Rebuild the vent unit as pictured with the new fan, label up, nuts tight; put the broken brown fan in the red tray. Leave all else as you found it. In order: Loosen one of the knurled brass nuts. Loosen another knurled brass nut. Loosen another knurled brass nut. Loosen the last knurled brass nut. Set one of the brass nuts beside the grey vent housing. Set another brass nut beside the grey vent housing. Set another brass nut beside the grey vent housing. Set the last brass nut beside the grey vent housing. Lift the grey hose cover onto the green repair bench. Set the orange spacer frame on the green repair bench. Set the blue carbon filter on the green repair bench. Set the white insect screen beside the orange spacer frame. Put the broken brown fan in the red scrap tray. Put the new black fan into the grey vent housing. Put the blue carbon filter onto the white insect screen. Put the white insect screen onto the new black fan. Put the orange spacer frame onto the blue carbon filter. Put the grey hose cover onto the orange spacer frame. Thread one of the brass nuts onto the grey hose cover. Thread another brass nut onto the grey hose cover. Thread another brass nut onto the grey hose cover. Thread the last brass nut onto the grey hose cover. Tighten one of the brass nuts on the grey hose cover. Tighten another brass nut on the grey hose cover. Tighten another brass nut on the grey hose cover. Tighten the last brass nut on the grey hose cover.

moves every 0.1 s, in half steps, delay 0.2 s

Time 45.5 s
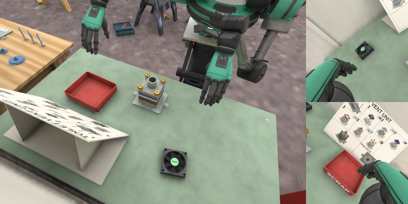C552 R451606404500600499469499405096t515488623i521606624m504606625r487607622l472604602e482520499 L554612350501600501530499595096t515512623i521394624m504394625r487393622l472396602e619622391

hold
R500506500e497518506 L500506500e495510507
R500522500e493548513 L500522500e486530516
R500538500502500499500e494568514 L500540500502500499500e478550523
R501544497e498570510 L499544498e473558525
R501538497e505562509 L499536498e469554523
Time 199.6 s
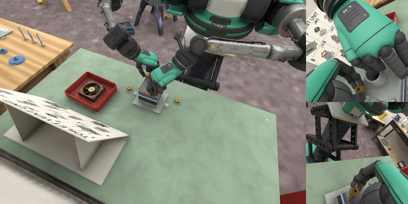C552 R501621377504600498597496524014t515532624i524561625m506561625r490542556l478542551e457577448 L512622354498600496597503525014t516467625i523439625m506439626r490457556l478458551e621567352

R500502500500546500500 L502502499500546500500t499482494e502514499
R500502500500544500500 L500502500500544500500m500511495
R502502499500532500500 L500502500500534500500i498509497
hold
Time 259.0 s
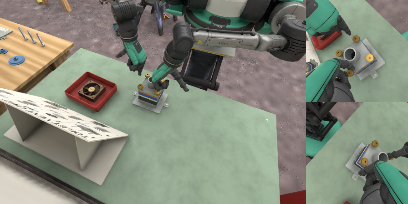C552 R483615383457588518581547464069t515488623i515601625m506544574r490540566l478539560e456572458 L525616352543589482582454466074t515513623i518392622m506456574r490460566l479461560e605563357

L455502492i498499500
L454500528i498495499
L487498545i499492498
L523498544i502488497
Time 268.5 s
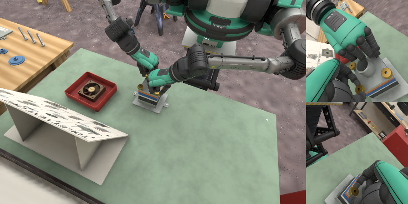C552 R502622377500600499599500488007t515531624i515561625m506544567r490540559l479539554e456576457 L512623354500600500593500465006t518467624i515437625m507456566r491460558l479460552e617575353

Lm500499498r500499499l500499499
Rm500501498r499501499l500501499
Rt502514496i501487496r500501499 Lt498488496i502514495r500499500
Rt500502499i499498499m500500501r500500501 Lt499498499i500502499m500501501r499500500l500501501
R501500502500502500500t500499500i499501500r500499501l500499501 Lt500501500i500499500
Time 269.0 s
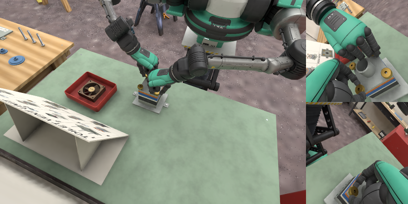C552 R502622377500600498599500487007t515531624i517562625m506545563r490542557l478541551e456576457 L512623354500600501594500465006t518467624i515437625m507455563r490459556l478459551e616575353

Rt500499500i500501500 Lt500501500i500499500r500501500
R501496502500500500500t500499500i500502500 L501496502t500502500i500499500
R500490500t500498500i500502500 L500490500t500502500i500498500e500486500
R500482500t500493500i499507500m500500502r500500502l501500502 L502482499t499508500i500493500m500500502r500500502l501500502e500482500
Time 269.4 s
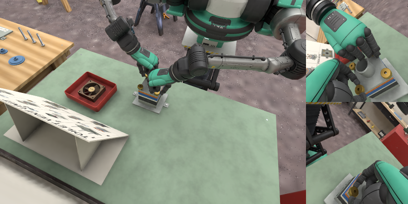C552 R502621377500600498599500487011t515528624i516564625m506544565r490541558l478540552e456576458 L512622354500600501593500464009t518469624i515434625m507456563r490459557l478460552e616575353

R501472502t500490500i499510500r500500504l500500503 L502472499t498511500i500491500m500500506r500500504e500484500
R492470502t500492500m500499507 L509470500m500501507l501501505e508490498
R471476501500506500500t500496500m500499507l500500502 L530476501498506501500i500497500m500500506r500500506l500501503e526494493
R452482493500514500500i500502500m500500506r500500502 L548482507500514500500t499502500m500500505
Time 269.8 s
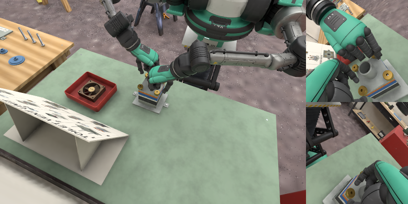C552 R501617377500600498599500487022t515521624i515572625m506544567r490540561l478540555e456575457 L512618354500600500593500464022t516478624i515426625m507457568r490460560l479460554e617572353

R444486479502522499500r500500502l501500502 L557486523500522500500r500500504l500500502
R452490459502528499500r500500502 L549492542499528498500
R479500441501528502500r500500502l500500502 L521502559501530497500
R505510436499526503500r500500502l500500502 L493510564502528499500l501500502
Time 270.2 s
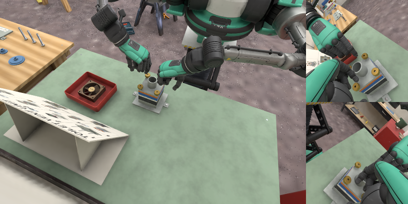C552 R491613374501600499597499475026t515518624i515575625m506544574r490541563l479540557e456574459 L522614357499600499588500453025t516481624i515425625m507457574r490460565l478461557e624572351

R526514446498520501500r500500502e501504463 L474514554502520499500e463504506
R531512464498512501500 L472512537500512500500l500500501
R520504483498506501500 L482506518
hold
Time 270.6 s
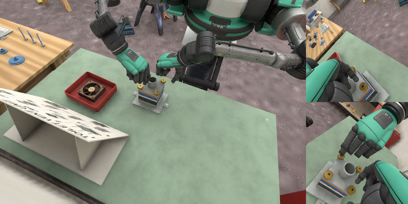C552 R494616361500600499591500458026t515518624i515575625m506544574r490540566l478540559e456575450 L520617370500600500578500438026t515481624i515425625m507457574r490460566l479461559e620574352

hold
hold
R501512502t500504500i500495500 L500512500t499496500i500504500
R501524502t500505500 L497526499i500505500
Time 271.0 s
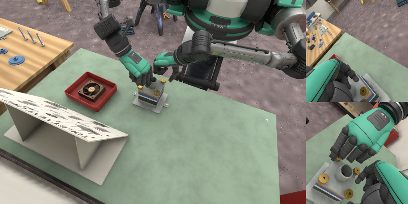C552 R495616360500600499590500457026t515518624i515575625m506544574r490540566l478540559e456575450 L519617371500600500578500438026t515481624i515425625m507457574r490460566l478461559e619574352

R501526502i500495500 L497528499500502500500t500496500i500505500
R500520500t500504500i500495500 L500520500t500497500i500505500
R500510500t500503500i500495500 L501508502500500500500t500497500i500505500
Rt500503500i500495500 Lt500497500i500505500
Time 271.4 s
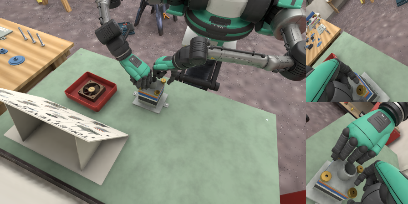C552 R495620361500600499590500457019t515523624i515570626m506544574r490540566l478540559e456576450 L519622371500600500578500437019t515477624i515430625m507457574r490460566l478461559e619576352

Rt500504500i500495500 L500498500t500497500i500505500
Rt500504500i500495500 L500500500t500497500i500505500
Rt500504500i500494500 Lt500497501i500501500
Rt500504500i500499500 Lt500497500
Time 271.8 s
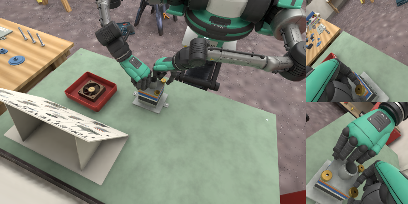C552 R495621361500600498590500457011t515528624i515563626m506544574r490540566l478540559e456577450 L519622371500600500578500437012t515473624i515436626m507457574r490460566l478461559e619577352

Rt500501500i500497499 Lt500496500
Rt501508498i502489497m500500499r500500499 Lt500495500
Rt501517495i503481493m500500497r500500497l500500498
R500500500500504500500t502522492i504476490l501500497 L500498500500504500500t500496499i501507499
R498500501500522500500m500500497r500500497 L500498500500524500500t501488496i502516495m500500497r500500498l501499498
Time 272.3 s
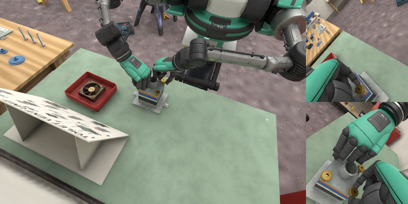C552 R495621361500600499590500457008t515530624i516561626m507544573r490541565l478540559e456577450 L519623371500600500578500437008t515469625i515435626m507457574r490460566l478461559e619577352

R498500501500546500500t502522492i504477491m500500497r500500497l501501498 L500500500500546500500t502480492i504523491r500500497
R499500503500570500500m500500497r500500497l500500498 L500500500499568498500t501479492i504524491m500500497r500500497l501500497e439504518
R498500501500584500500m500500497r500500497l500500498 L500500500499584498500t500482493i504520492m500500497r500500497l500500498
R498498501499584498500 L500500500499584498500t499485495i503518494m500500497r500500497l500500498e419478531
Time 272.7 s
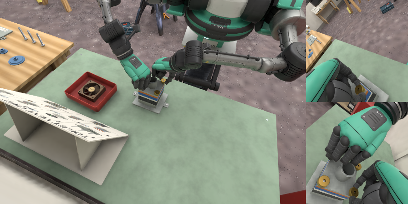C552 R495621361499600499572500431007t512530624i515560626m507544569r490540561l479540555e456575457 L519623371500600500554500416006t517468624i515437625m507457571r490460563l479460557e611578355

R498498501497574499500t508522493m500500497r500501497l500501498 L500500500500572500500t499483494i504520493m500500497r500500497l500500498
R497498499497546499500 L500498500500544500500t499480493i503521492m500500497r500500497l501499498
Rt510522493m500500497l500501498 L500498500499516498500m500500497l501499498
Rr500501498l500501498 Lm500500497r500499497l500499498
